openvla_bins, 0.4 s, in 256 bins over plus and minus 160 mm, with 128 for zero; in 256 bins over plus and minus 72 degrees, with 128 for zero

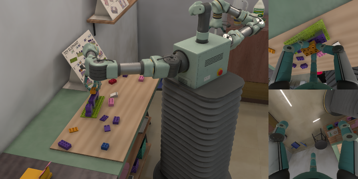R 554 -349 2114, 3 85 52, -96 17 -23, 142, tips 0 -82 147, 71 41 147, -71 41 147. L -243 -8 1847, 2 89 46, 15 -45 88, 26, tips 0 17 144, 20 -10 146, -21 -10 145. Base. Camera 1056, -3 -85 -52

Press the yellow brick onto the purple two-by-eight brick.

128 128 128 128 128 128 255 128 128 128 128 128 128 128 128 128 128 135 132 131 129 129 20 128 128 128 128 128 128 128 128 128 128 128 128
